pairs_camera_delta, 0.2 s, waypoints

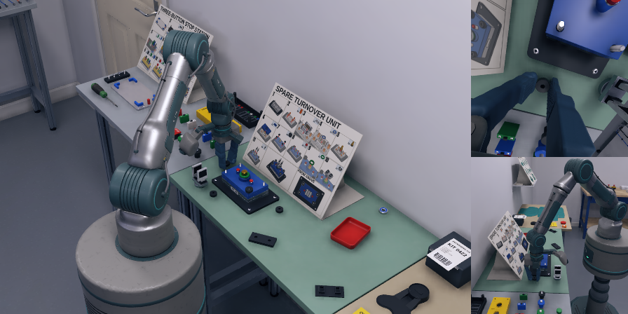R -42 25 2265, 3 82 57, -80 36 -48, 23. Base. Camera 2218, -2 -81 -58

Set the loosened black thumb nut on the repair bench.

position x=+0 y=+6 z=+5 rotation rx=+0.4 ry=+1.4 rz=+1.1 grip=-23 | base forward=-1 left=-1 turn_left=+0.0
